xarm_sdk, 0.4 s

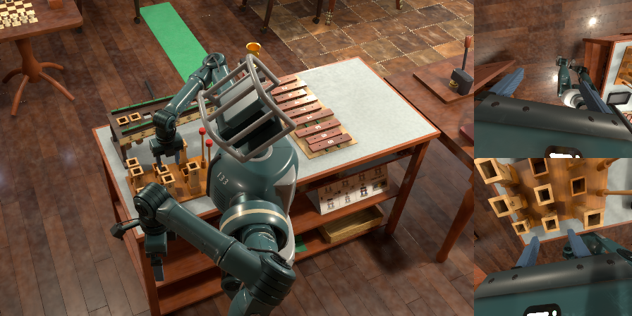R 295 -307 207, 0 -1 -100, -95 -31 0, 56. L 293 297 511, 0 0 -100, 0 -100 0, 110. Base. Camera 196 1023 1577, -8 -70 -71, -100 9 2
right.set_servo_cartesian([295.2, -307.2, 207.2, -180.0, -0.3, -71.9])
right.set_gripper_position(433)
left.set_servo_cartesian([293.4, 297.0, 510.8, 180.0, 0.0, -0.1])
left.set_gripper_position(850)
base.move(0.0, 0.0, 0.0)

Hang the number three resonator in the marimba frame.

right.set_servo_cartesian([294.3, -307.6, 207.4, -179.9, -0.3, -71.8])
left.set_servo_cartesian([292.1, 296.6, 511.2, 180.0, 0.0, -0.1])
base.move(-63.6, -24.0, 0.0)
